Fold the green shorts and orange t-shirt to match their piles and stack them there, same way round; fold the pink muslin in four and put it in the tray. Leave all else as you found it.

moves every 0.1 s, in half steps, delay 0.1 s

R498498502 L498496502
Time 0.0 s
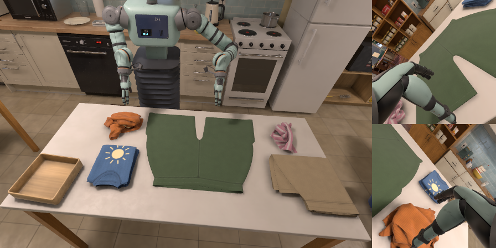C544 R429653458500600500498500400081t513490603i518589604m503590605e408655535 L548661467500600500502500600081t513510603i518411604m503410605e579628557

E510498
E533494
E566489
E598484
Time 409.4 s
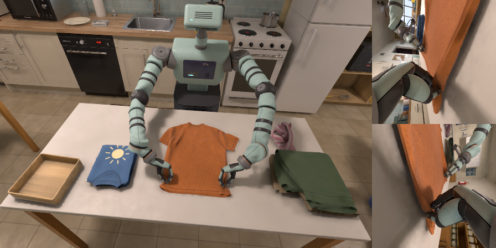C544 R482695359509582443599488498000t512538601i518547605m503545604e445652453 L549695354485582445599512491000t514461601i517451605m503454604e597627436

Lt502478487i499521490m501508496
Ri498479490 Lt502477487
Li498522489
Rt505525486 Lt503476486m501508496
Ri498479489 Li499523489
Rt505526485m501491495
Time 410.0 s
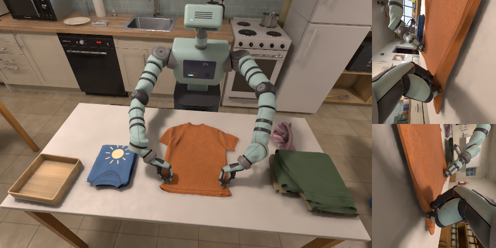C544 R483695359509582443599488498000t512538602i518547605m503545604e445652453 L549695354485582445599512491000t515461602i518451605m504455604e597627436

R500498504 L498494504
R502494504 L496488504
R502490504 L494482505m499509495
R503488506 L492478505
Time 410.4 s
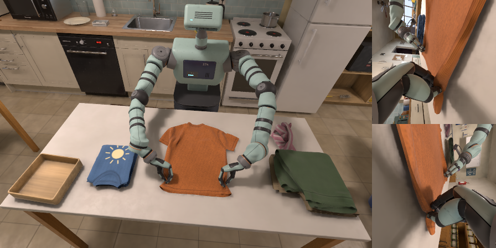C544 R483694359509582444599488498000t512538602i518547605m503545604e445652453 L548693354485582445599512491000t515461602i518451605m504455604e598625436

R503486506t504519491i499483492m501493497 L492478505
R503486506t502512495i499488495m501496498 L494480505
R503488506t502510497i500489496m501496499 L496482504t502476485m502505497
Rt503510496 L496486504
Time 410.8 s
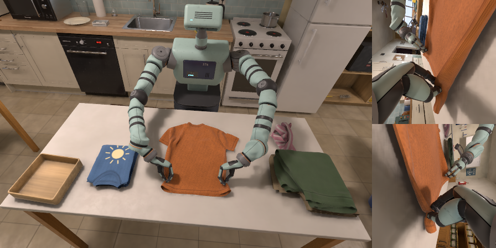C544 R483692359509582443599488498000t512538602i518547605m504545605e444651454 L547690354485582445599512491000t515461602i518451605m503459602e598622436

Li498524488m501504498
hold
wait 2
R500494504
R501494506
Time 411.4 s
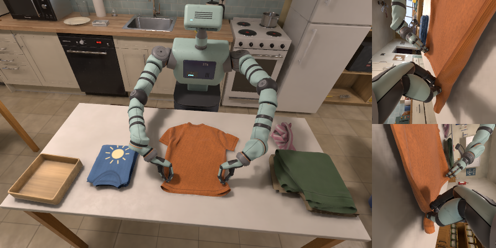C544 R483692359509582444599488498000t513537603i519547606m504545605e444651453 L547689354485582445599512491000t515461602i518451605m503459602e598622436

hold
hold
hold
R501492506 L496492504
R503486506 L494488505
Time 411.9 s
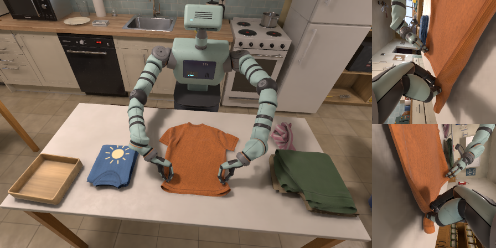C544 R483692359509582444599488498000t513537603i519547606m504545605e443651454 L546689354485582445599512491000t515461602i518451605m503459602e597621436

R505482506 L492484505
R507480505 L488480505
R511478505 L486480505
R512476505e507482491 L484482505
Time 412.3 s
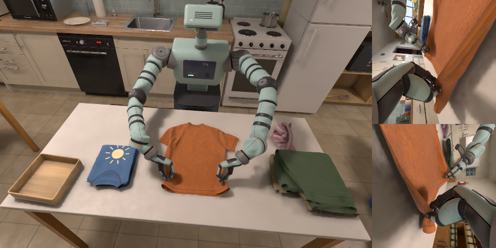C544 R484689359509582443599488498000t513537603i519547606m504545605e442650454 L544686354485582445599512491000t515461602i518451605m503459602e597619436

R512478503e509482491 L482484506
R514480503e511490493 L482486506
R518484504 L480492506
R518484502 L480492506
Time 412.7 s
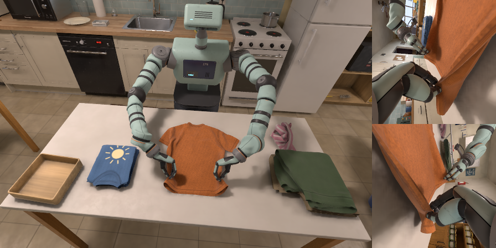C544 R488685359509582444599488498000t513537603i519547606m504545605e442647453 L540683355485582445599512491000t515461602i518451605m503459602e595617436

R518486502 L480492506
R518488502 L482492506
R516490503 L486494505
R512492503 L490496505
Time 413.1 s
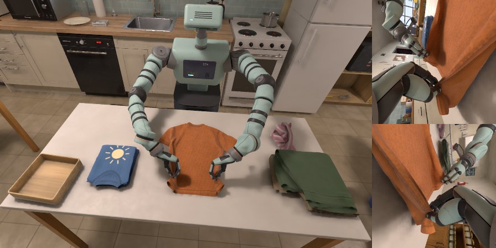C544 R492683359509582444599488498000t513537603i519547606m504545605e444646452 L536683355485582445599512491000t515461602i518451605m503459602e593617436

hold
hold
R500496504
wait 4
R494498505
R488500505
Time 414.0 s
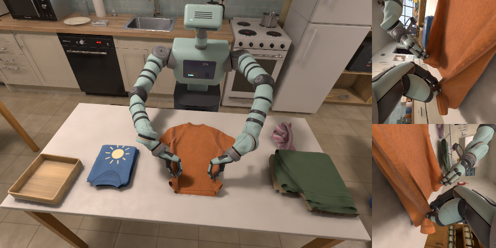C544 R493683359509582444599488498000t513537603i519547606m504545605e444646452 L535683355485582445599512491000t515461602i518451605m503459602e592617436

R484502505
R480506506
R474510506
R474512506
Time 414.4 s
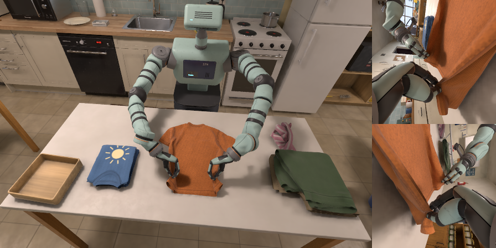C544 R489684359509582443599488498000t513537603i519547606m504545605e443647453 L535683355485582445599512491000t515461602i518451605m503459602e592617436

R474512506
R476514506
R476516504
R478516504
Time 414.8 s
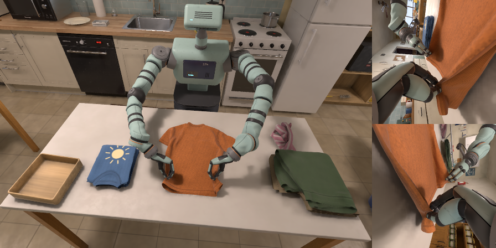C544 R483688360509582444599488498000t513537603i519547606m504545605e441649454 L535683355485582445599512491000t515461602i518451605m503459602e592617436

R482516504
R484516503
R488512505
R494508505
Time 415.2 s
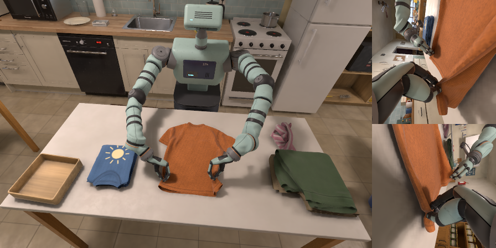C544 R479693359509582444599488498000t513537603i519547606m504545605e442651454 L535683355485582445599512491000t515461602i518451605m503459602e592617436

R496502504
hold
R500496504
hold
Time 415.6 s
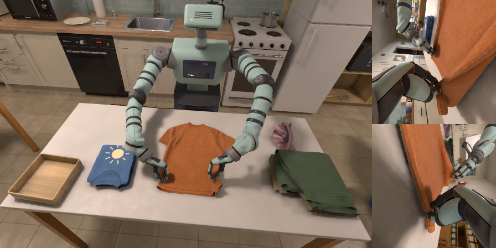C544 R478694359509582444599488498000t513537603i519547606m504545605e442651454 L535683355485582445599512491000t515461602i518451605m503459602e592617436

hold
R498494504
R494494505t501507498i499492497m500497499
R494494505t501495501i499501499m499504500
